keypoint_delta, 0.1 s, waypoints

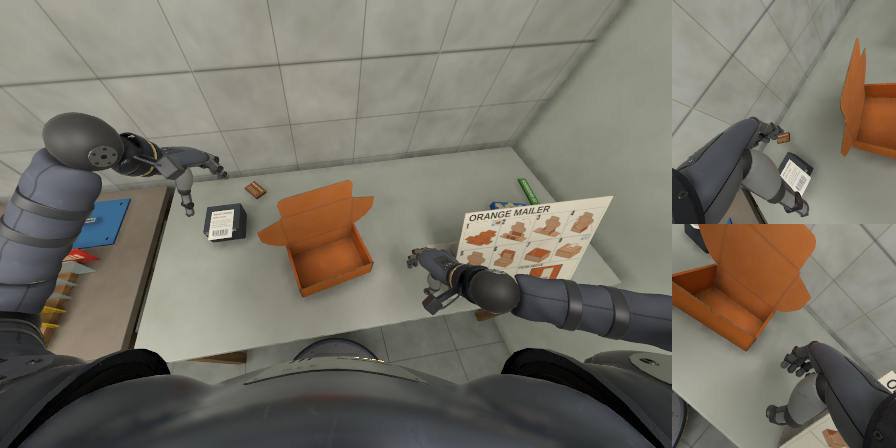R 220 599 211, -1 100 0, -34 0 94, 60, tips 15 10 124, 21 85 125, 4 84 125, -12 85 121, -27 83 111. L -286 408 341, -3 100 -5, -33 -5 -94, 96, tips 15 12 123, 21 -106 124, 4 -106 126, -13 -107 121, -27 -101 104. Base. Head 0 58. Camera 765, 0 85 53, 100 0 0

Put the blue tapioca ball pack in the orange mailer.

R501501501500499495497499503t500500500i500500500m500501500r500499500l499504499 L501500500500499500500499500t500500500i500500500m500500500r500500500l499497498 B500500482 E499500
